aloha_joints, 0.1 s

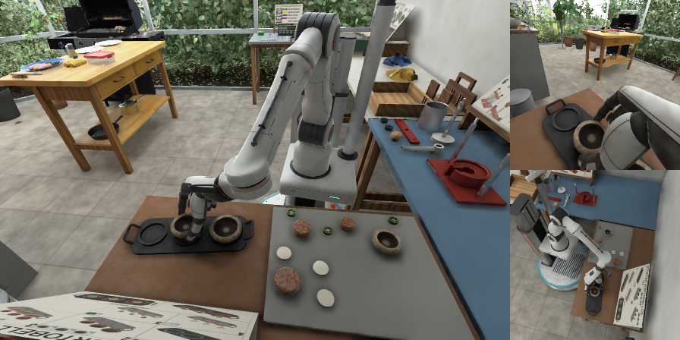R joints 14 14 108 -73 82 134, 531 -315 54, 31 -36 -88, -75 -66 0, 48, tips 21 20 177, 22 114 178, 9 64 89, -14 61 79, -31 59 72. Torso joints 340. Camera 890 -6 580, -75 -22 -63, -25 97 -3
[0.248, 0.252, 1.890, -1.277, 1.428, 2.344, 0.35, 0.021, 0.020, 0.177, 0.022, 0.114, 0.178, 0.009, 0.064, 0.089, -0.014, 0.061, 0.079, -0.031, 0.059, 0.072, 0.340]

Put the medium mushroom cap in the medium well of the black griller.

[0.241, 0.266, 1.889, -1.286, 1.436, 2.362, 0.24, 0.022, 0.029, 0.176, 0.023, 0.106, 0.177, 0.009, 0.064, 0.089, -0.014, 0.061, 0.079, -0.031, 0.059, 0.073, 0.340]
